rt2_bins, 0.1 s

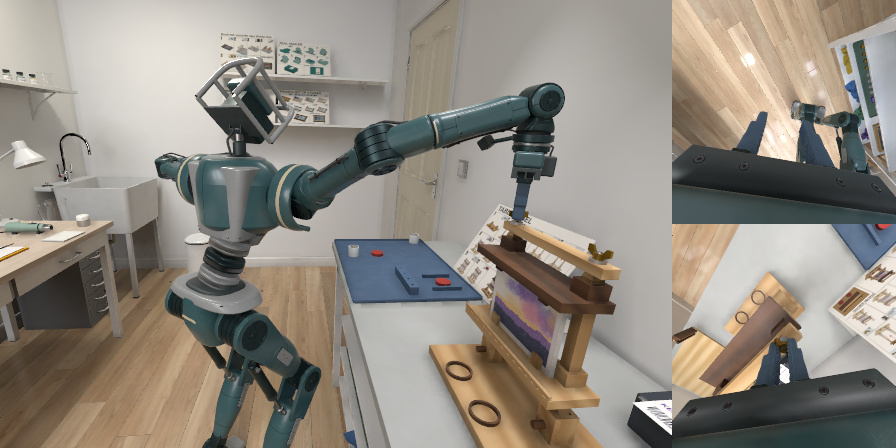R 104 -736 363, 0 0 -100, 100 8 0, 12. L 329 333 166, -1 0 -100, 0 -100 0, 46. Base. Camera -640 -795 514, 80 53 -28, 56 -83 3

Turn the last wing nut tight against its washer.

0 128 128 128 128 128 86 252 128 128 128 128 128 128 149 128 128 128
